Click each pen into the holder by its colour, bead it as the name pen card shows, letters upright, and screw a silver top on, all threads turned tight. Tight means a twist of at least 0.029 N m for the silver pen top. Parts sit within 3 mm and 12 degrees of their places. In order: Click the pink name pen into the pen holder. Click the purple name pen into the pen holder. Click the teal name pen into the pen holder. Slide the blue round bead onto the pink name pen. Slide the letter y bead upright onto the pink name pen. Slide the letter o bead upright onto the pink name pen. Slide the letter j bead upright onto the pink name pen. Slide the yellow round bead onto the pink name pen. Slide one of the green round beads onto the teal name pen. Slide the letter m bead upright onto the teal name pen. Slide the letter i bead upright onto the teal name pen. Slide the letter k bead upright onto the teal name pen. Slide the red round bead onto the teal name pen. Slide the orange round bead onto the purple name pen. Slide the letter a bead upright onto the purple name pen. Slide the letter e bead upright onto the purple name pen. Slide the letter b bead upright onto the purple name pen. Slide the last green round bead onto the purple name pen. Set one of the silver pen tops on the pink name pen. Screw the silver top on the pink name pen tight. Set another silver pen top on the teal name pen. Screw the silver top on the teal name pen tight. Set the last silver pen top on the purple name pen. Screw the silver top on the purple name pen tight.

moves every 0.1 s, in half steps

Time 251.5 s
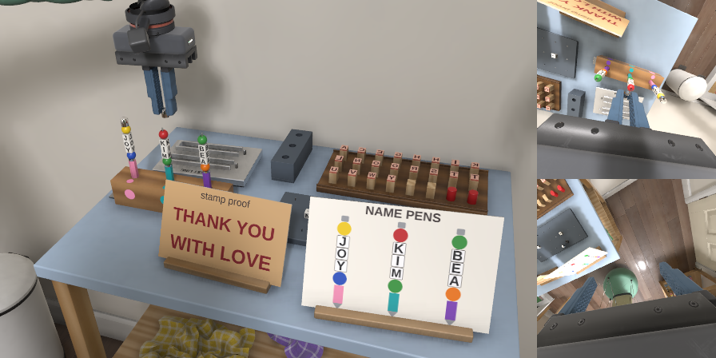C532 R586560355500600500584500446110e622533237 L455593444500600500403500525012e336532399

L486498503500486500500
hold
hold
hold
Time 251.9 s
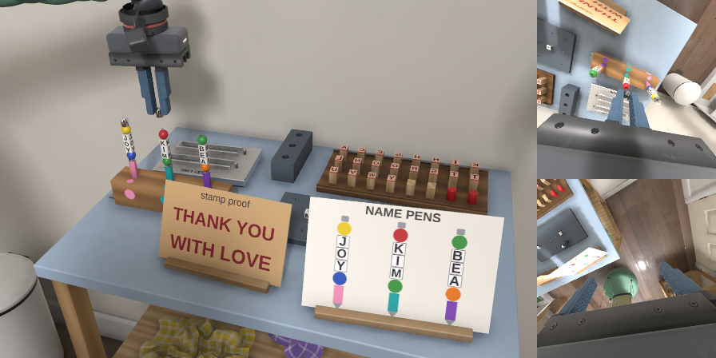C532 R586560355500600500584500446110e622533237 L453594444500600500402500519012e334533399

hold
hold
L501496496
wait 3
L501512497e513514513
L501526497e511532520
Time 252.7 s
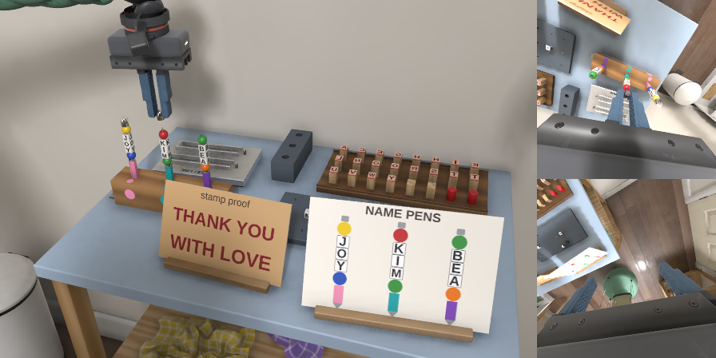C532 R586560355500600500584500446110e622533237 L453595444500600500402500519012e334534399

L499526498e510528516
L499516498e512514511
L501508497
L501504496
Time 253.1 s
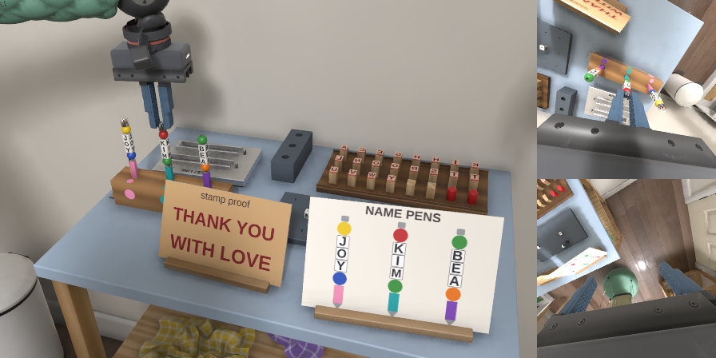C532 R586560355500600500584500446110e622533237 L453600444500600500402500519012e334538401

hold
hold
hold
L501500497500544500500
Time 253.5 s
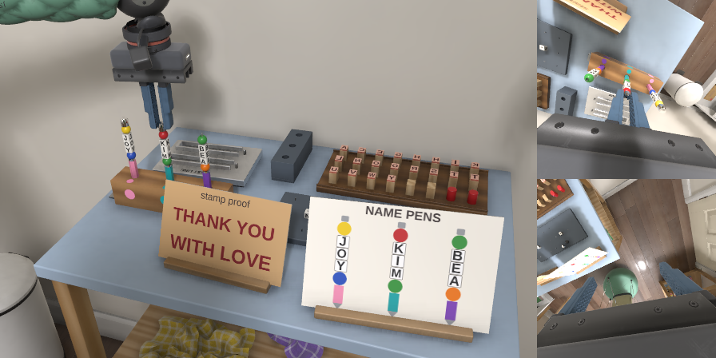C532 R586560355500600500584500446110e622533237 L453600444500600500403500523012e334538401

L501500497500588500500e512512511
L499500498500602500500
L499500498500602500500
L499500498500604500500e512514511
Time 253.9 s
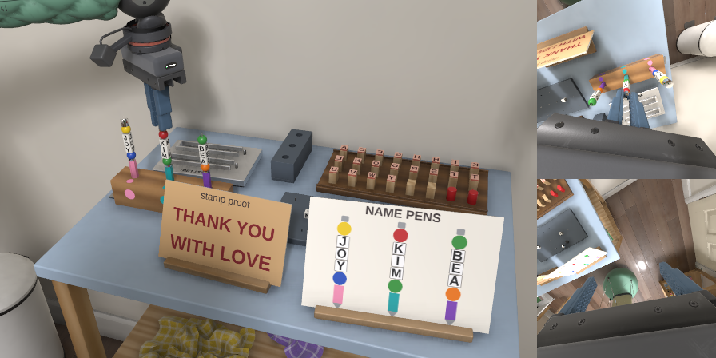C532 R586560355500600500584500446110e622533237 L453600444500600500438500579012e334541402

L499500496500602500500
L501500496500604500500e512514511
L499500498500604500500e511510509
L499500498500604500500
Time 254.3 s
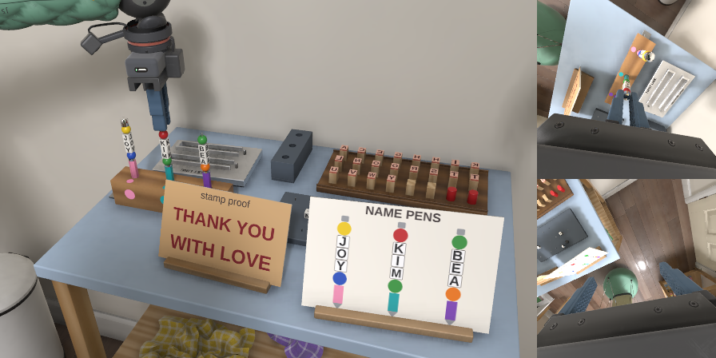C532 R586560355500600500584500446110e622533237 L453600444500600500511500599012e334543402

L499500498500606500500e511510509
L499500498500604500500
L499500498500604500500
L499500498500604500500e511512509
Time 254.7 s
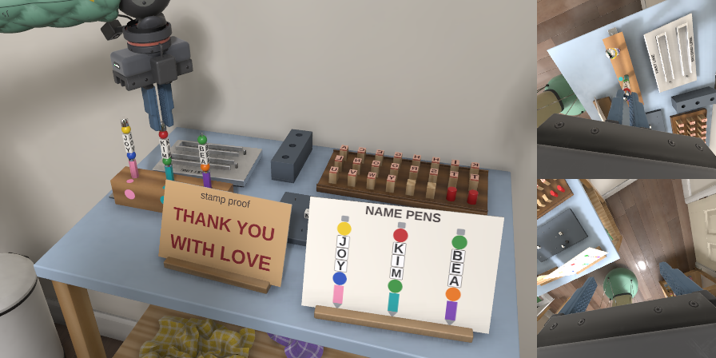C532 R586560355500600500584500446110e622533237 L453600444500600500584500554012e333546403

L499500498500602500500
L501500497500604500500e511510509
L501500497500604500500
L499500498500602500500e511510509
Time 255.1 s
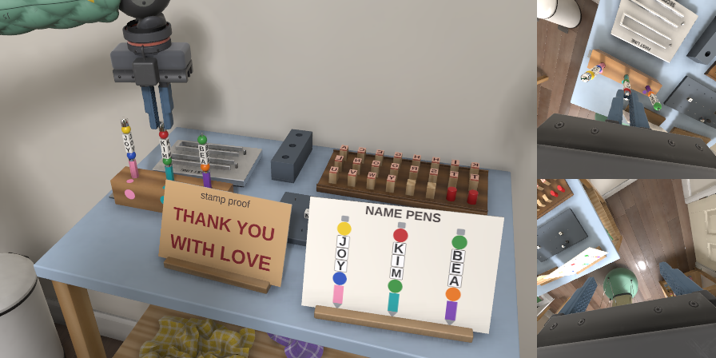C532 R586560355500600500584500446110e622533237 L453600444500600500599500489012e333548404

L499500498500604500500
L501500497500604500500e511512509
L501500497500598500510
L499500498500560500508
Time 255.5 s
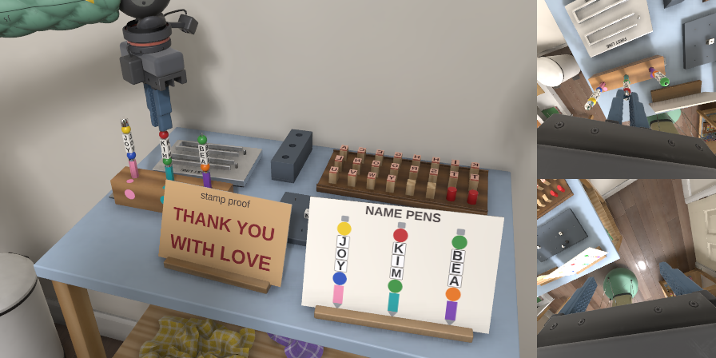C532 R586560355500600500584500446110e622533237 L453600444500600500560500420014e333551404

L499500498500522500500
hold
hold
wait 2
L501494496500492500500e512492504
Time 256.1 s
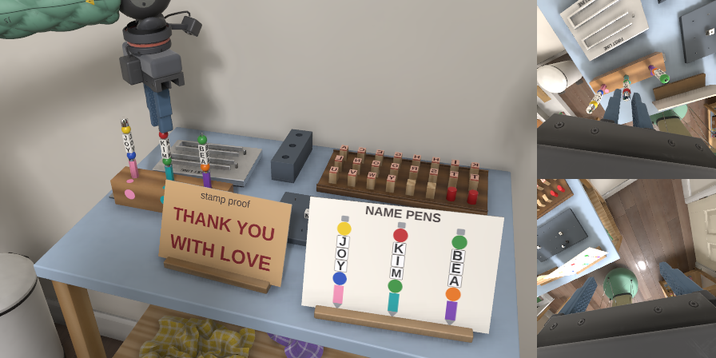C532 R586560355500600500584500446110e622533237 L453600444500600500556500417020e333551404

L501494496500454500500e511488502
L501494497500414500500
L499498498500394500500e512492504
L499498498500392500500
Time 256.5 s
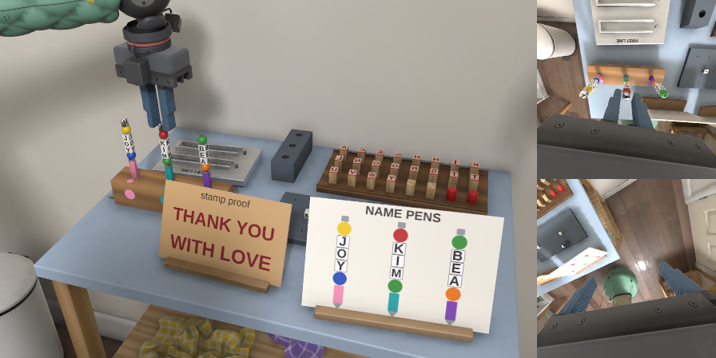C532 R586560355500600500584500446110e622533237 L453600444500600499591500458020e333549404

L501496497500392500500
L501496497500392500500e514490504
L499496498500392500500
L499496496500394500500e513486502
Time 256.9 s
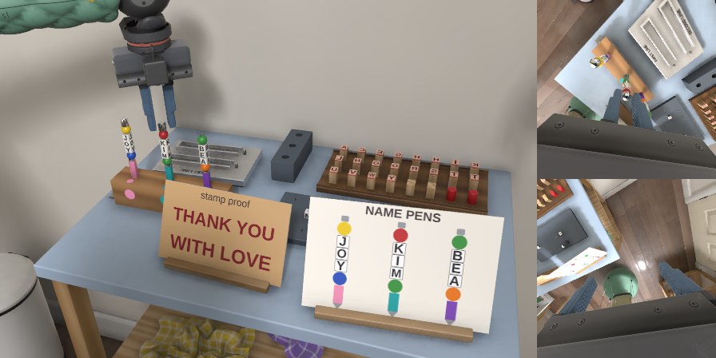C532 R586560355500600500584500446110e622533237 L453600444500600500592500538020e333547403

L499498496500392500500
L501494497501392502500
L501496497500394500500e514488504
L501498497500394500500
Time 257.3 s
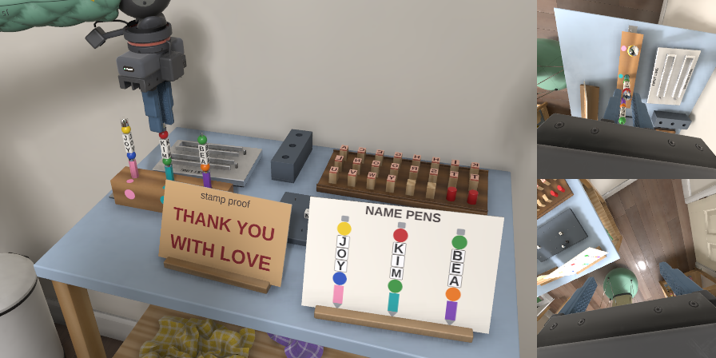C532 R586560355500600500584500446110e622533237 L453600444500600500544500590020e333544403

L499496498500394500500e513486502
L499496498500390500500
L499496496500392500500e513486502
L499496496501394502500
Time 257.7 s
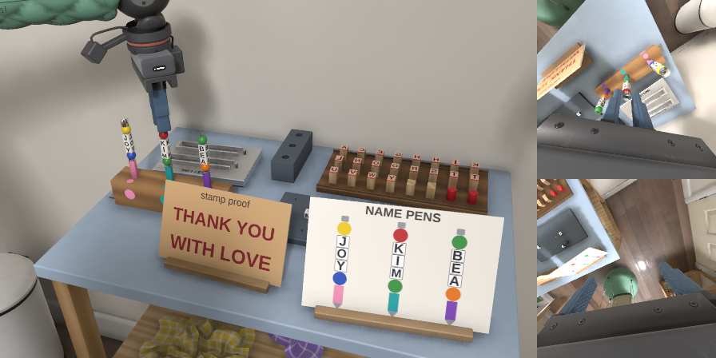C532 R586560355500600500584500446110e622533237 L453600444500600500464501593020e333541402

L501496497501392502500
L501498497500394500500e516484503
L499498498502390499500
L499494498502390499500e515482501
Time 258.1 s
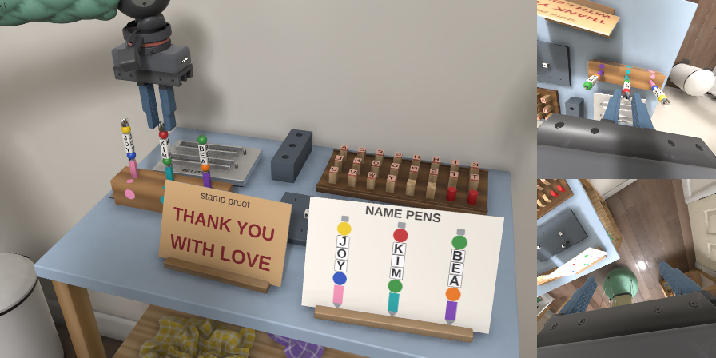C532 R586560356500600500584500446110e622533237 L453600444500600500404500527020e334538401

L499496498500394500500
L501494497500394500500e518482502
L501498497500394500500
L501496497500392500500e517482501
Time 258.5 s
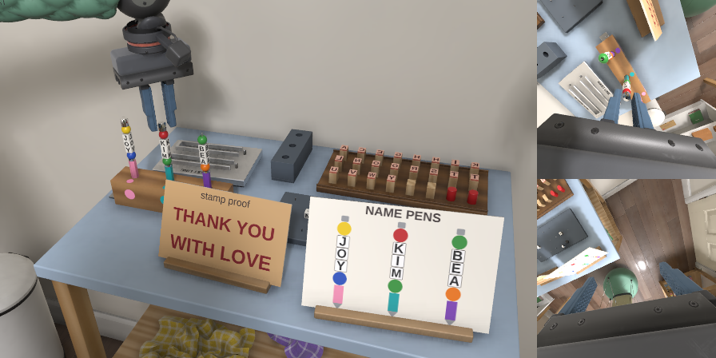C532 R586560355500600500584500446110e622533237 L453600444500600500414500448020e334535400

L499498496500394500500
L499496496500394500500e517480501
L499496498500394500500
L499496498500398500500
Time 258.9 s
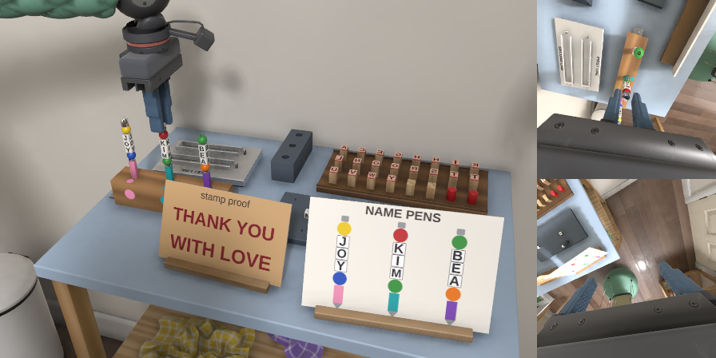C532 R586560355500600500584500446110e622533237 L453600444500600500479500402020e335531399

L501496497500438500500
Le518490504
hold
L499496496500500500490
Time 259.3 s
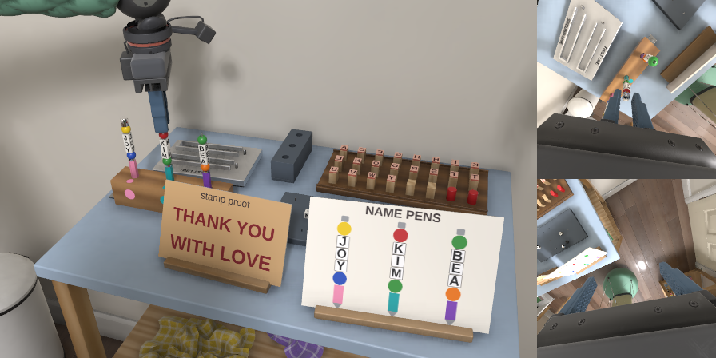C532 R586560355500600500584500446110e622533237 L453600444500600500507500400020e336529398

hold
hold
hold
hold
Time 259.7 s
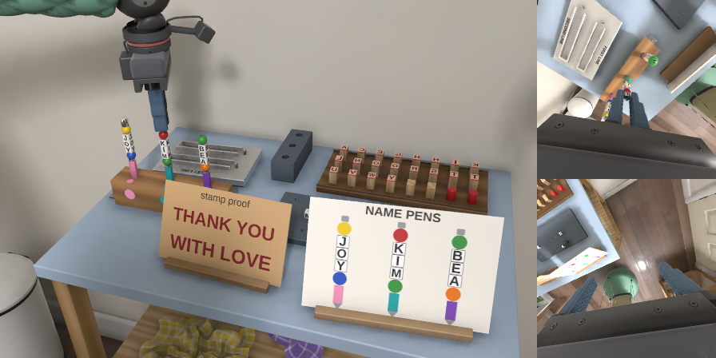C532 R586560355500600500584500446110e622533237 L453600444500600500507500400013e336529398

hold
L501496497500546500497
L499496498500592500500
L499496498500606500500e511518513
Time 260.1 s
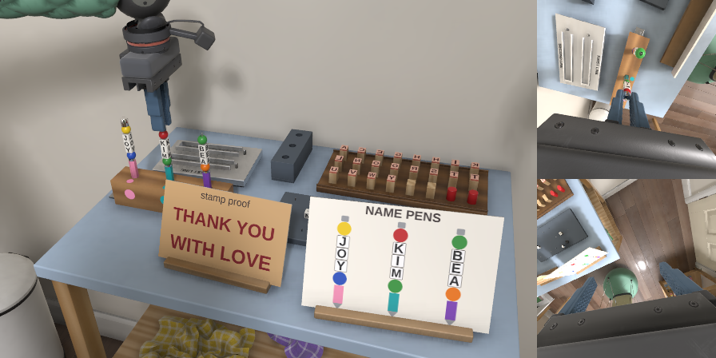C532 R586560355500600500584500446110e622533237 L453600444500600500472500404013e335532399

L501498496500608500500
L501496496500608500500e510516511
L499496498500610500500
L499496498500610500500e510516511
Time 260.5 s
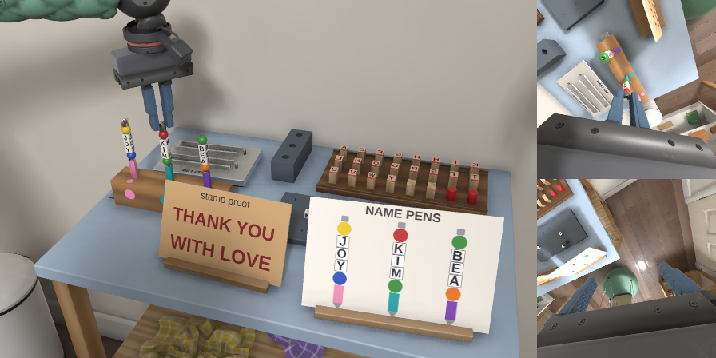C532 R586560355500600500584500446110e622533237 L453600444500600500406500465012e334535400

L501496497500610500500
L501496496502608499500e510516511
L499496496500608500500
L501496497500610500500e510514511
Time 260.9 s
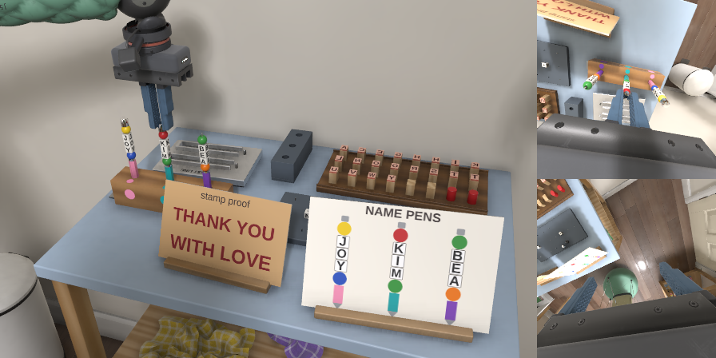C532 R586560355500600500584500446110e622533237 L453600444500600500411500546013e334539401

L501496497500608500500
L501496496500610500500e510514509
L501496497499610498500
L501496497500610500500e511510509
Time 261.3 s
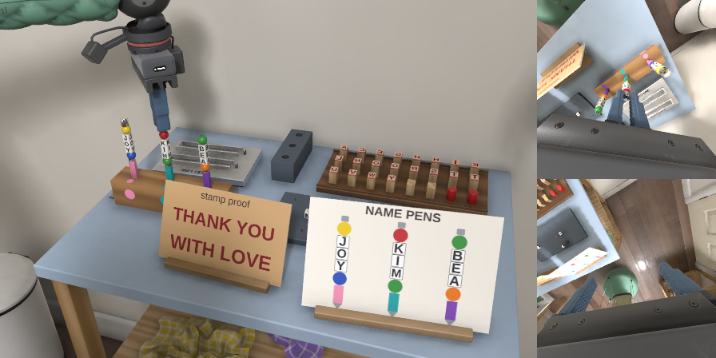C532 R586560355500600500584500446110e622533237 L453600444500600500475500597013e333542402

L499496498500610500500
L501496496500608500500e512514511
L501496497500608500500
L501496497500608500500e511510509
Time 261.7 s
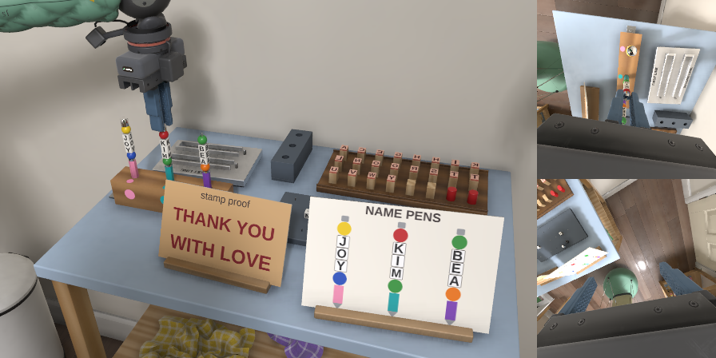C532 R586560355500600500584500446110e622533237 L453600444500600500546500589013e333545403

L499496496500608500500
L501496496500608500500e511510509
L501496497500610500500
L501496497500608500500e511508509
